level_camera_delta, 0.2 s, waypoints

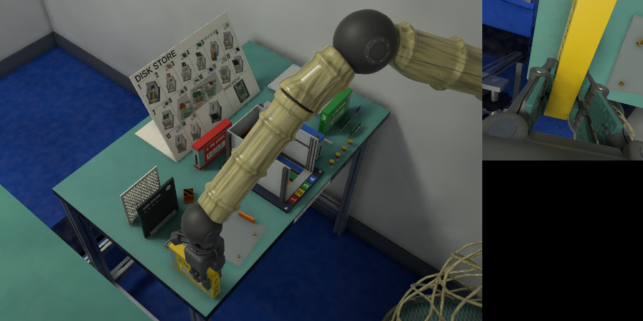R -81 1106 555, -1 100 0, 65 0 76, 26. Base. Camera 1187, 0 77 64, 100 0 0

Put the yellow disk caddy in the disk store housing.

R501485501500500500475
